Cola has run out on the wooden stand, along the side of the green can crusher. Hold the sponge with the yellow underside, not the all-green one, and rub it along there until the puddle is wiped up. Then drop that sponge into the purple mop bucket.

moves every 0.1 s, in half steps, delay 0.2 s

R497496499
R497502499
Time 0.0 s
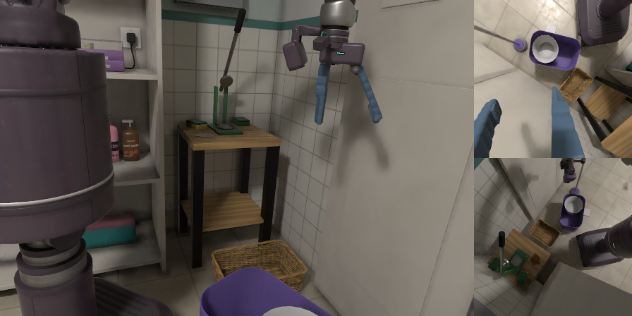C519 R560539444500600500408500540116e513426435

R497516499e503522501
R497532499e500538500
R499544498e502550499
R499548498e503554501
R499546498e503550501
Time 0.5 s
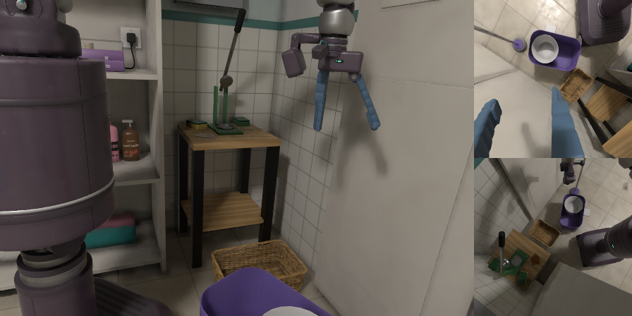C519 R560545444500600500408500540116e513430435

R497540499e503544501
R497534499e500540500
R497526499e497536499
hold
hold
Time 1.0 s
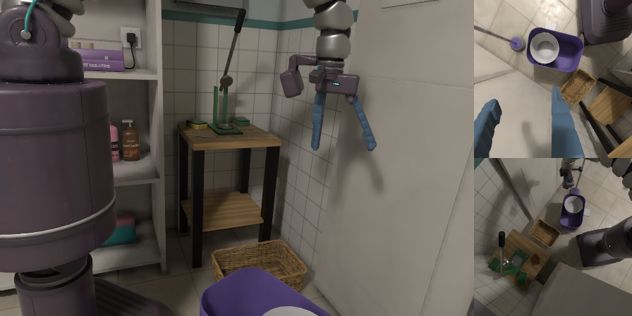C519 R560557444500600500408500540116e513443435

R498496501
hold
hold
R485498517503496501468
R471498539506492501500
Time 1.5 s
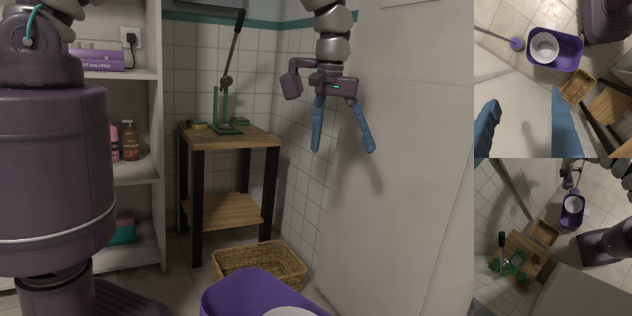C519 R560558444500600500408500540116e513445435

R456496562510488500500
R447496578513486501500
R440498585513484501500
R438498589514482503500
R435498589515482504500
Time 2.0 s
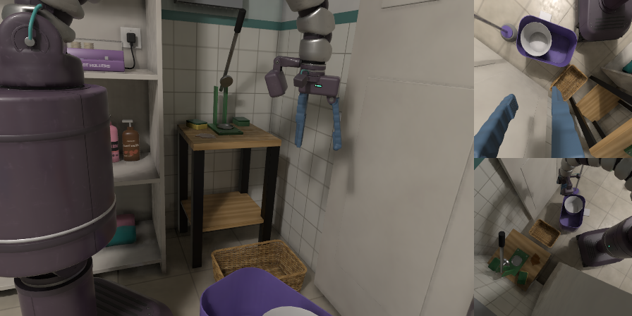C519 R549559462500600508404497529084e507441441

R437496592515484504500
R438496594515484504500
R436498590515482504500
R435500589515482504500
R434498592514482503500
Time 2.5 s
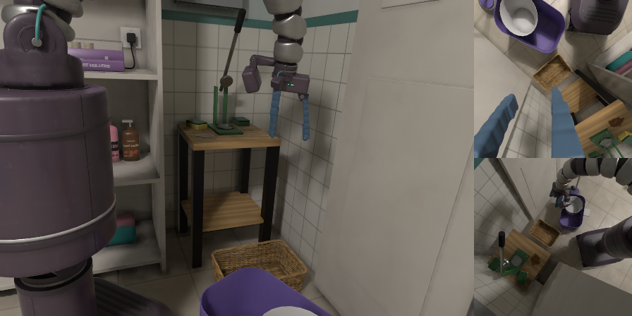C519 R533559486495598519401493513084e500439450

R437498592516482501500
R437498592517484503500
R435498589515484504500
R435498589515482504500
R435498589517482503500
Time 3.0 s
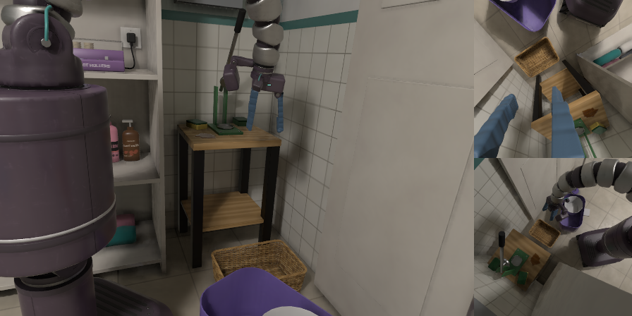C519 R516559511489595529401490495084e494440461

R436498590516484501500
R438498589516484501500
R438498589516482501500
R438498589516484501500
R438496589516484501500
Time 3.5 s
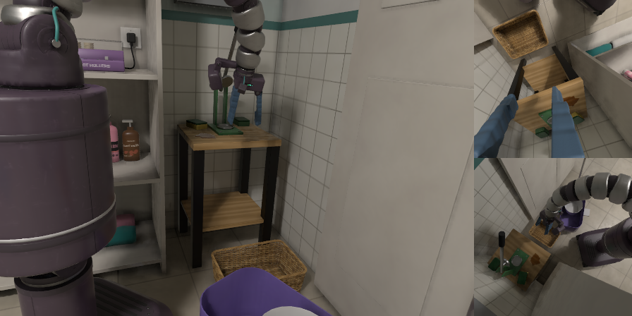C519 R501560533483591537403490479084e489444471

R436496590517484503500
R435498589517482503500
R437498588516484501500
R436498590516484501500
R437496592516484501500e468528559
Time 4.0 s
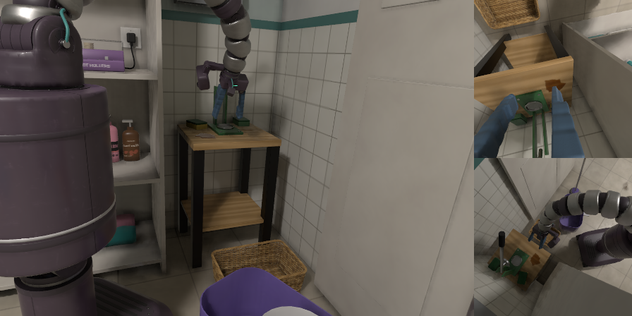C519 R484560558474586544408491462084e481451485

R439496591517484500500e469530558
R435500586516484501500e462542558
R438496586516484501500
R443496586517486500500
R445498579516486501500
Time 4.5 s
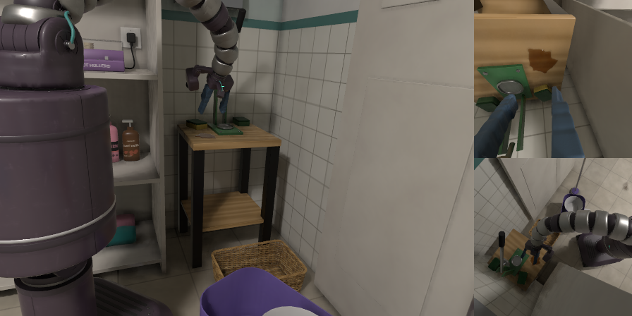C519 R467560583465580549415495447084e471459502

R457496561513490501500
R471498542510494500500
R485496520
hold
R500496500
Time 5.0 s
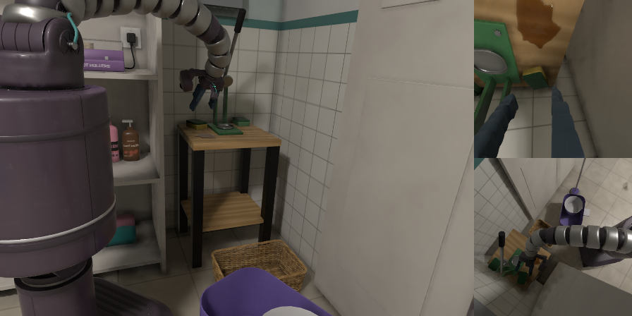C519 R455560599458575551422499438084e463470514

R499496498503500501500
hold
hold
hold
hold
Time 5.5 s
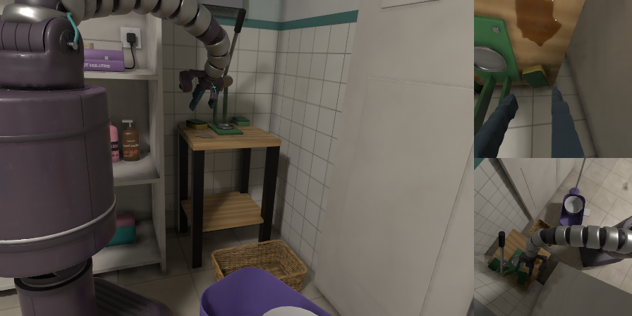C519 R455560599458574553422500438084e463470514

R501494497
hold
hold
hold
R492508513
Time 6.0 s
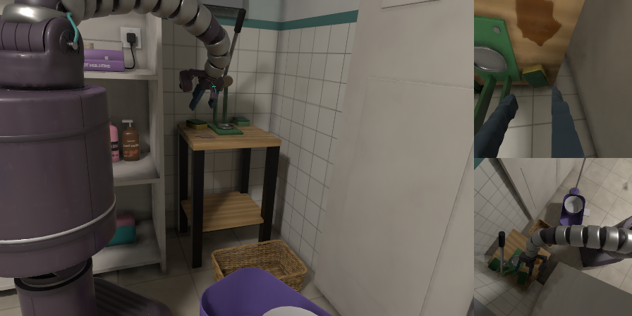C519 R455560599458574553422500438084e463470514

R485522527
R480536541499502498500
R479542546
R477544545
R482544537
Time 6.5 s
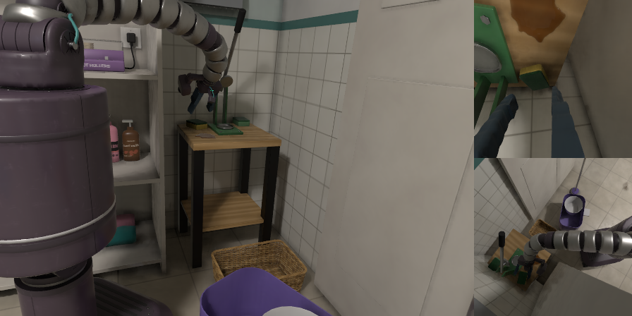C519 R452566606458575552422499438084e460477518

R485542527
R491538518
R492534510
R495526506e501528502
R498514504e503512501
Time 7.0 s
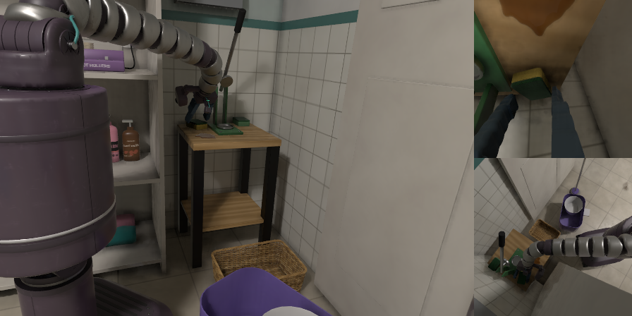C519 R448578614458575552422499438084e456495524

hold
hold
hold
R499496498500500500460
R499496498500500500460
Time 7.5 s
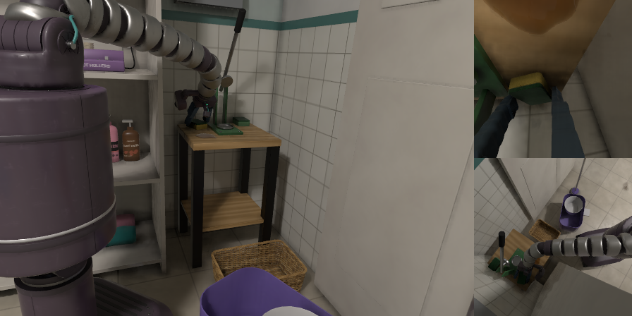C519 R447581615459574553421500439084e457498524

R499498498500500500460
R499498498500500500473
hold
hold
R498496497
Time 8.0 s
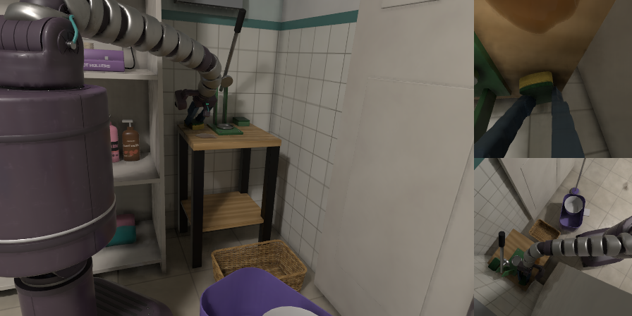C519 R447581615459574553421500439042e457498524

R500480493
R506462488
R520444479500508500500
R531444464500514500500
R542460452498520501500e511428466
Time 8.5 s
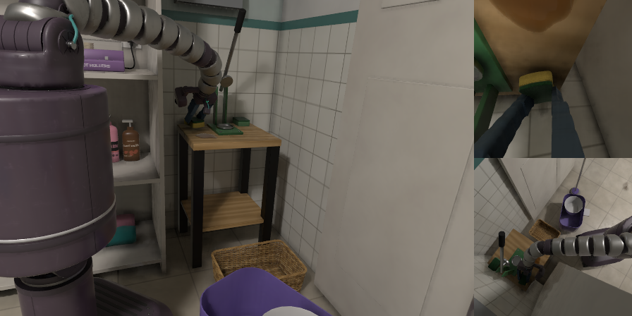C519 R449575612460574554419500441051e457488523

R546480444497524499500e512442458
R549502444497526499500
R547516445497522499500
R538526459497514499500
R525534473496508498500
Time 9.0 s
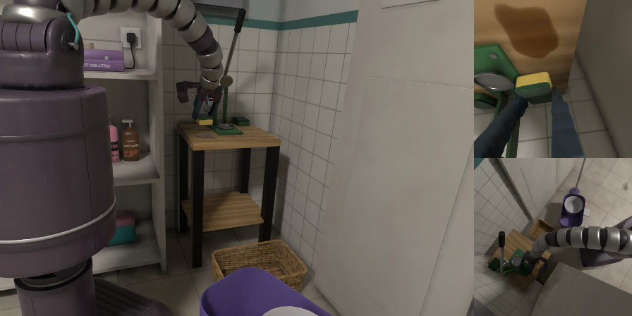C519 R460572599472573562409500459061e460474513

R515536483
R509528489
R504516492
R499506496
hold
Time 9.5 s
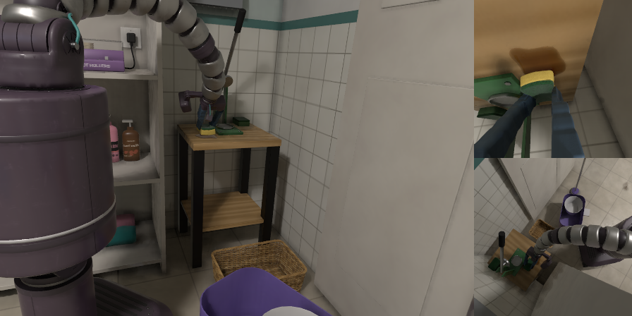C519 R465580594476574562407500463042e463479509

hold
R505502479499502503500
R513504459
R520502445
R523500438
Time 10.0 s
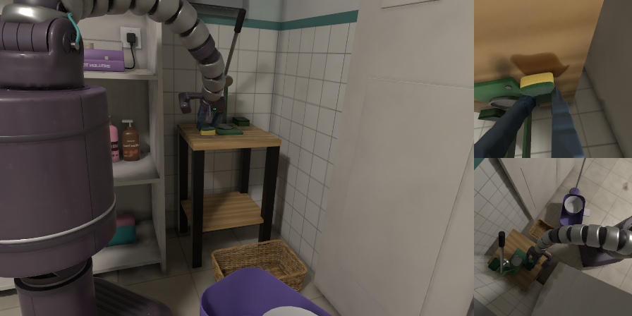C519 R466581591476574563407500464042e463479508

R525500434
R523500435
R516500435
R501500438
R472500459
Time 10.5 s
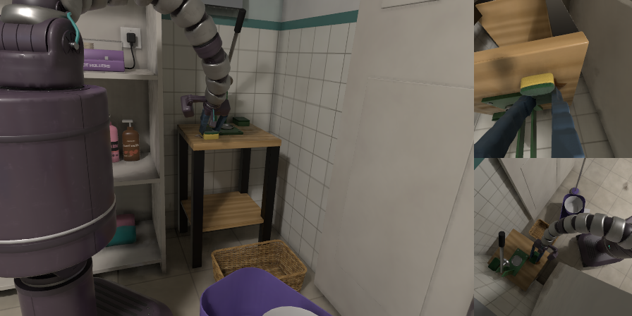C519 R471581575476574563407500465042e471476495

R451500485
R449500518e480494528
R459498543
R469500558
R473498563
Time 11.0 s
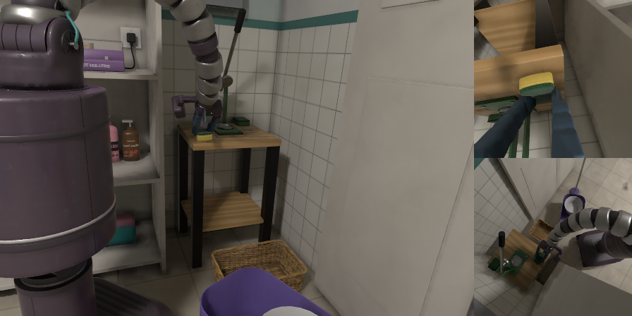C519 R463582571476574563406500465042e471474489

R476500563
R487500562
R510498556
R533498541
R549498508
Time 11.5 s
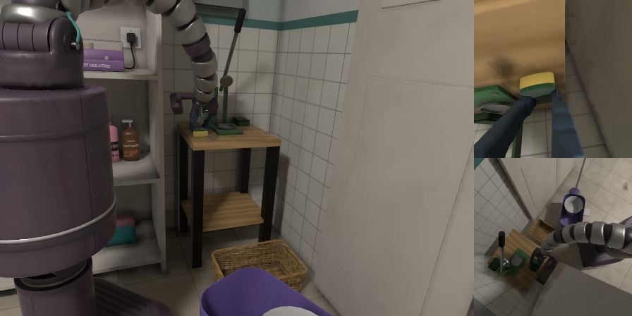C519 R458582587475575561407499464041e462476504

R549498476
R541496454
R532498441
R526498436e540488453
R522500434
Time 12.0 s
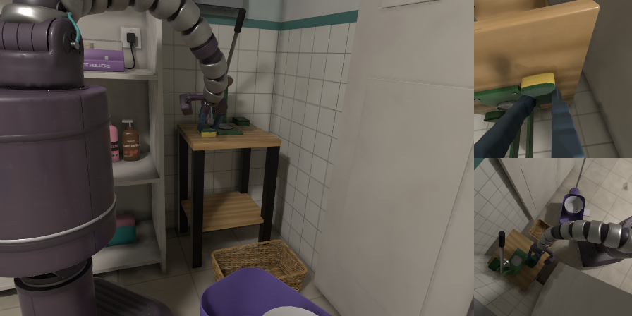C519 R468581584476574562407500464042e466478503

R510500437
R490500444
R466498468
R451500495
R451500527
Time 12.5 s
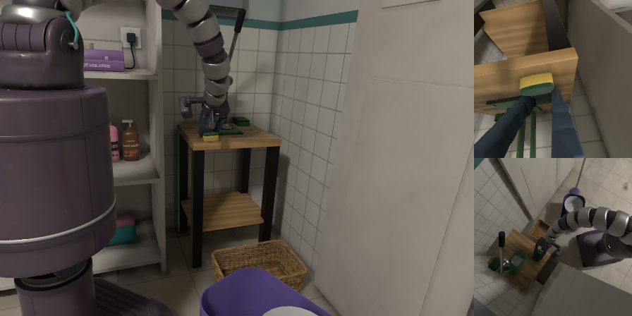C519 R470581569477574563406500465042e474475489

R461498549
R469498560
R471498564
R473498563
R479492558
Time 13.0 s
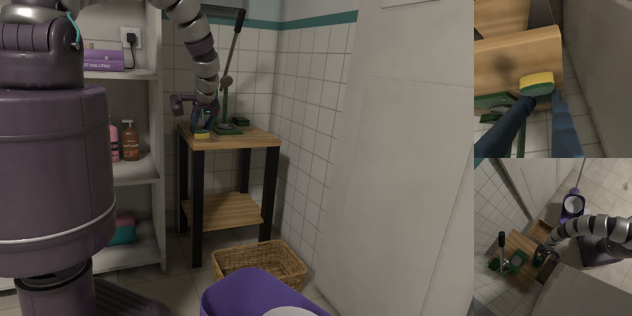C519 R460581579475575562407499464042e466474496

R486466536
R499440513
R515422490
R523424474
R525432473
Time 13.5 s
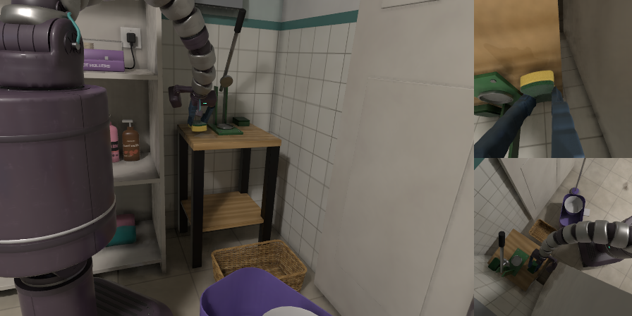C519 R457573588476575562407500464041e461471504

R520450476
R511472488
hold
hold
hold
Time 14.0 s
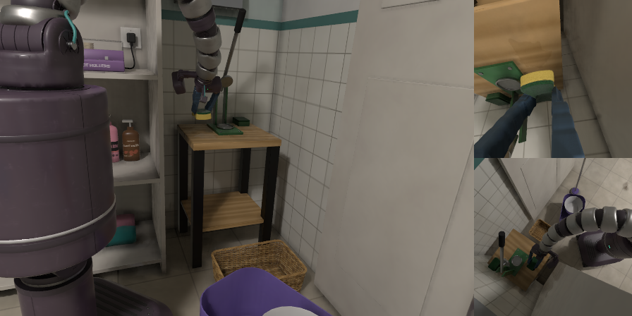C519 R461561583476574563406500465041e467458496

R511498480498504501500
R526500457495510503500
R543502436492516503500e534482462
R555506421491518504500
R558510409489520505500
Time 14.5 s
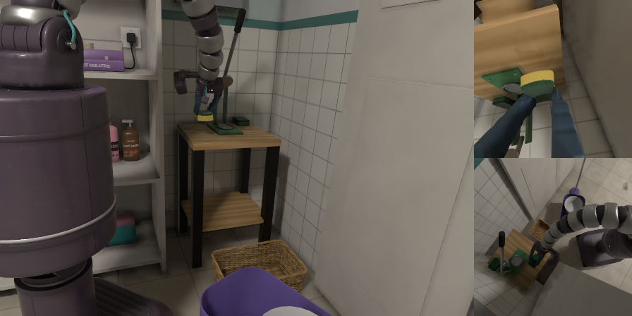C519 R466561577478575562405498470041e469457492

R563510405486522505500
R561516405485524506500
R559524406485524506500
R552534403485524506500
R551538404483524504500
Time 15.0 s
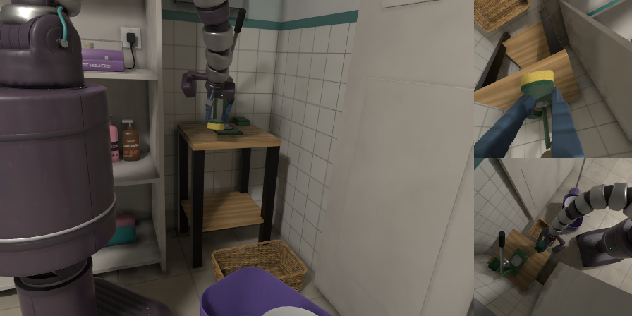C519 R481565553488580559401492491041e480453475

R548544404482526505500
R540550407483526507500
R537558409482526505500
R536562407482528505500
R531564408483528504500
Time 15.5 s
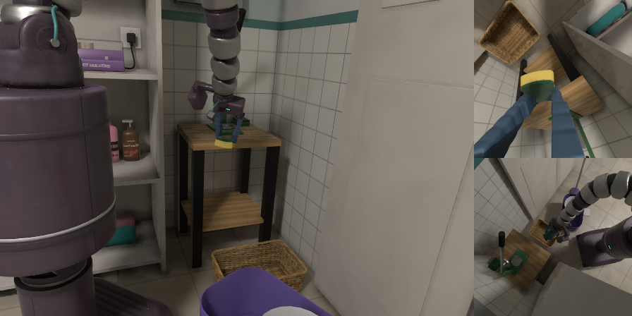C519 R493577528497586551402486517041e489456461

R530564409483526504500
R528564410482528505500
R528564410482528505500
R528564410483528504500
R530564409483528504500
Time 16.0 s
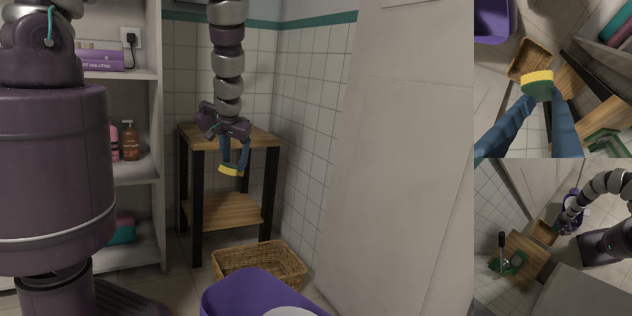C519 R503597501504593538412485545041e496468449

R530564409483528504500
R526566411483528504500
R526568414483526504500
R526568419483526504500
R523574424485526503500
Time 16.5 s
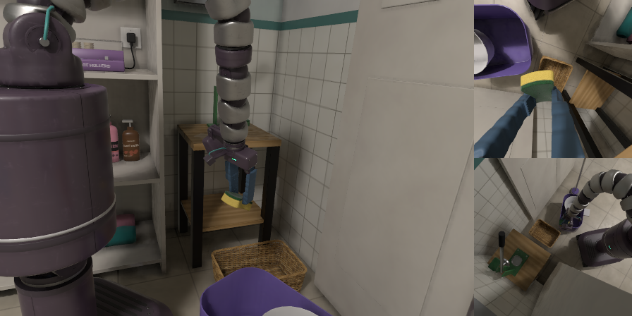C519 R509613480507596526425487565041e500479444

R520578430485524503500
R521582435487522502500
R520582440487522502500e509578520
R516586443487520499500e506580520
R515586451490518500500
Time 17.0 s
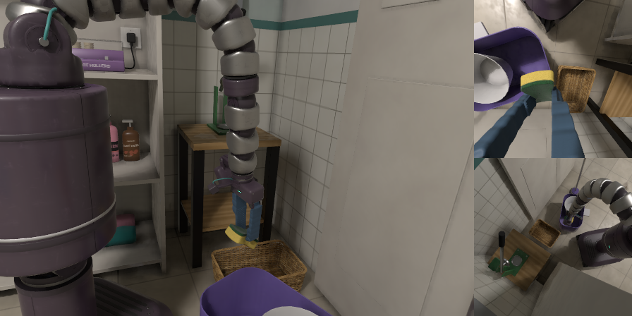C519 R515635461505599514442492581041e504496444

R515586455490516500500
R517584464493514500500
R514562478494512499500
R513544486496508498500
R511520495498504497500
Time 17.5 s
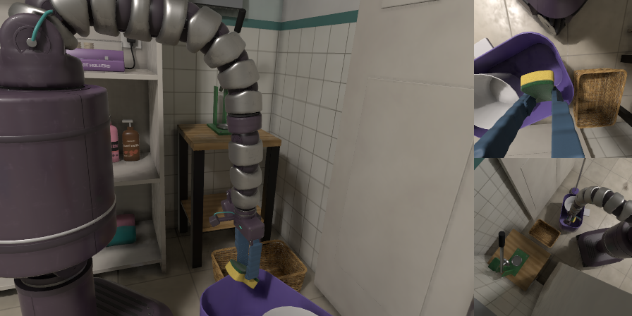C519 R517659449503600504455497589041e508519446

hold
R505494504
hold
hold
R500498500499500498540
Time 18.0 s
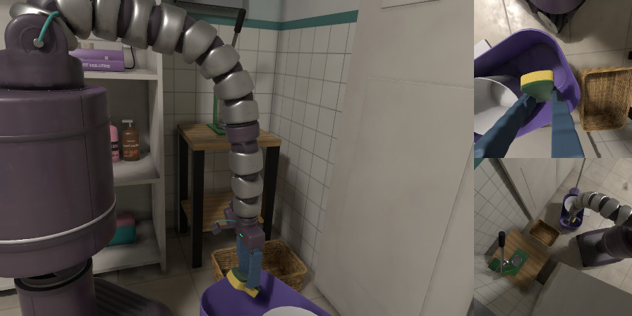C519 R519663448504600503458499591041e506526448

R500498500500500500540
R500496500500500500540
R500496500500500500530
hold
hold
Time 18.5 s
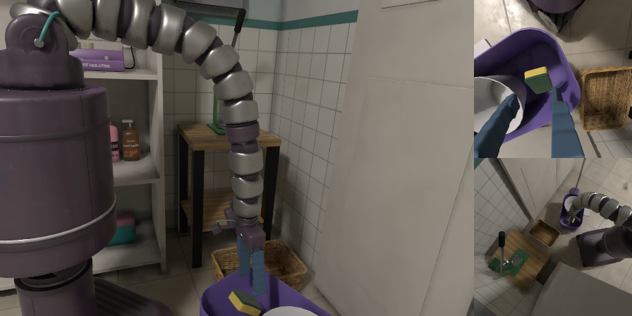C519 R519663448504600503458500591090e505526449

R497494499
R493478497
R491460497
R487438495
R477424491
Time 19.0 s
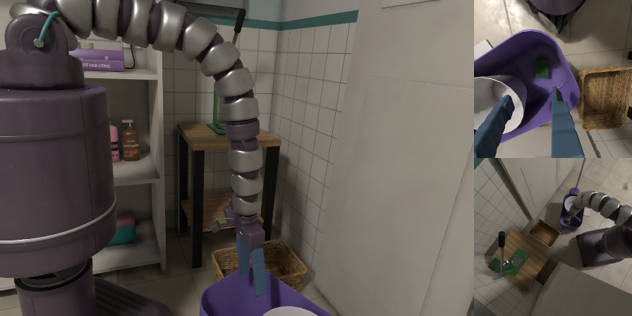C519 R519659448505600503457500590092e506521448

R477416494
R470422492
R478436486
R485454489
R488478489
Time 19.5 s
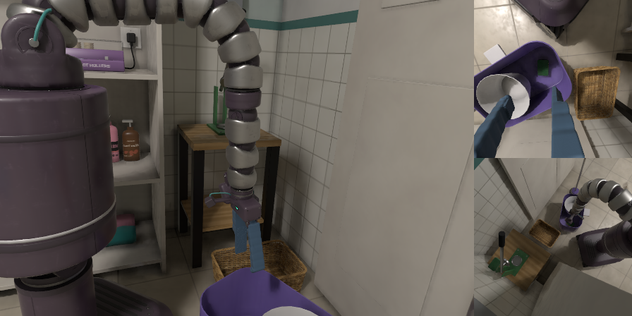C519 R515640448506600503457500590092e507503443

hold
hold
hold
hold
hold
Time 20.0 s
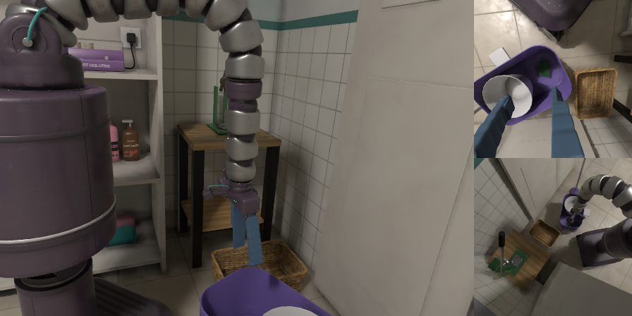C519 R513636446505600502457500590092e508498442

R498496501
R497496502
R497496502
hold
hold
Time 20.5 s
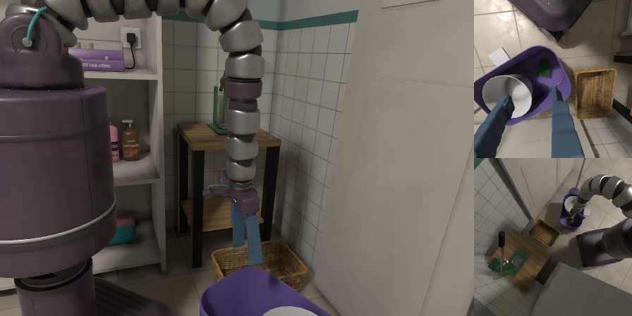C519 R513636446504600502457500591092e508497442

hold
hold
hold
hold
hold
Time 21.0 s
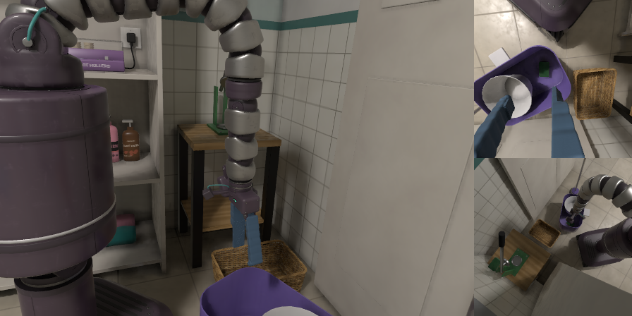C519 R513636447504600502457500591092e508497442

hold
hold
hold
hold
hold
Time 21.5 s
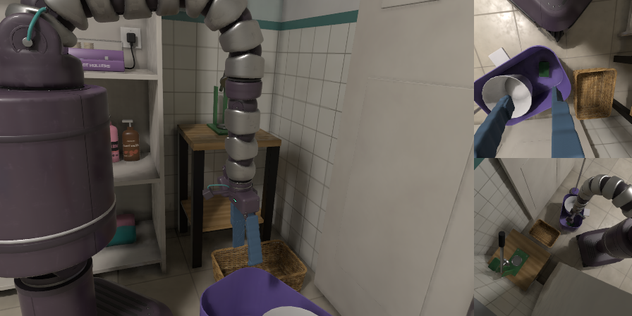C519 R513636447504600502457500590092e508497442

hold
hold
hold
